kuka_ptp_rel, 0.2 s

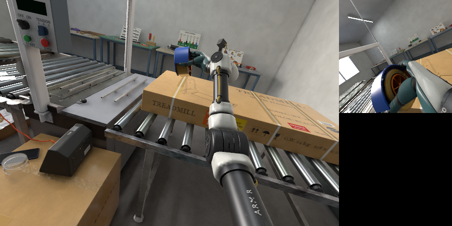R joints 97 46 48 51 -52 38, 720 -634 273, 86 45 -25, 51 -82 26, 96, tips 17 -18 119, 22 114 118, 4 117 118, -12 122 112, -28 112 97. Torso joints 130. Base. Head -42 16. Camera 209 -69 382, 60 -64 -47, -64 -74 19

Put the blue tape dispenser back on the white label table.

PTP_REL {A1 -0.94, A2 0.08, A3 4.94, A4 -3.88, A5 -5.06, A6 -5.83}
